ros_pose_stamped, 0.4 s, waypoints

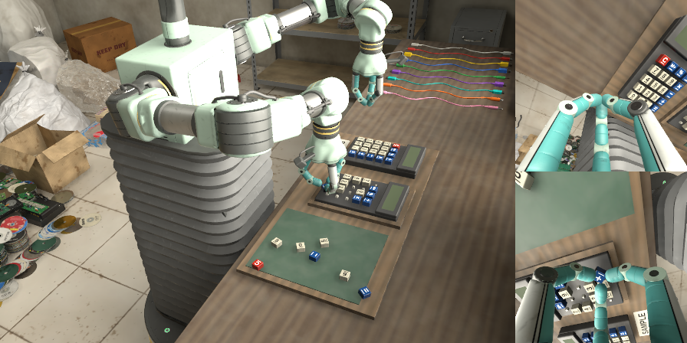R 435 -36 57, 0 0 -100, -67 74 0, 17, tips 0 -17 132, 13 8 132, -14 8 132. L 425 315 122, 0 0 -100, 88 -48 -1, 0, tips 0 9 147, 7 -2 147, -6 -3 147. Base. Camera 769 -892 744, -43 70 -57, 88 47 -8
right_pose: {position: {x: 0.4347, y: -0.0364, z: 0.0566}, orientation: {x: 0.361, y: -0.932, z: 0.002, w: 0.001}}
right_gripper: {position: 0.0166}
right_thumb: {thumb_x: 0.0000, thumb_y: -0.0170, thumb_z: 0.1324}
right_index: {index_x: 0.0135, index_y: 0.0079, index_z: 0.1321}
right_middle: {middle_x: -0.0142, middle_y: 0.0081, middle_z: 0.1321}
left_pose: {position: {x: 0.4250, y: 0.3151, z: 0.1219}, orientation: {x: -0.859, y: -0.512, z: 0.000, w: 0.003}}
left_gripper: {position: 0.0000}
left_thumb: {thumb_x: 0.0000, thumb_y: 0.0088, thumb_z: 0.1466}
left_index: {index_x: 0.0068, index_y: -0.0025, index_z: 0.1465}
left_middle: {middle_x: -0.0062, middle_y: -0.0026, middle_z: 0.1467}
base: {forward: 0.0000, left: 0.0000, turn_left: 0.000}

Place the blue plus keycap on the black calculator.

right_pose: {position: {x: 0.4638, y: -0.0318, z: 0.0583}, orientation: {x: 0.014, y: -1.000, z: 0.001, w: -0.002}}
right_gripper: {position: 0.0015}
right_thumb: {thumb_x: 0.0000, thumb_y: -0.0135, thumb_z: 0.1302}
right_index: {index_x: 0.0105, index_y: 0.0054, index_z: 0.1301}
right_middle: {middle_x: -0.0112, middle_y: 0.0051, middle_z: 0.1301}
left_pose: {position: {x: 0.4252, y: 0.3152, z: 0.1217}, orientation: {x: -0.859, y: -0.511, z: 0.000, w: 0.003}}
left_gripper: {position: 0.0005}
left_thumb: {thumb_x: 0.0000, thumb_y: 0.0053, thumb_z: 0.1447}
left_index: {index_x: 0.0017, index_y: 0.0012, index_z: 0.1442}
left_middle: {middle_x: -0.0014, middle_y: 0.0002, middle_z: 0.1439}
base: {forward: 0.0000, left: -0.0001, turn_left: 0.000}
